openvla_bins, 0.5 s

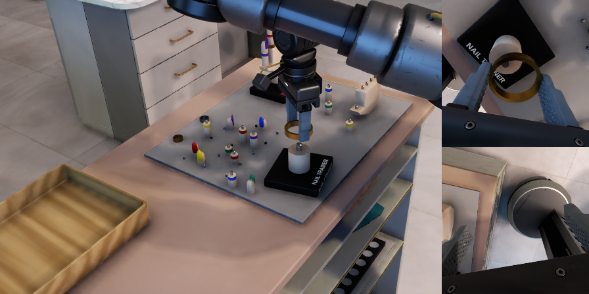R 586 -325 1197, 8 83 56, 97 5 -22, 110. L 161 -41 1086, 8 82 56, -25 -53 81, 56. Camera 708, -8 -83 -56

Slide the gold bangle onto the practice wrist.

128 128 128 128 128 128 255 129 135 124 128 126 128 107
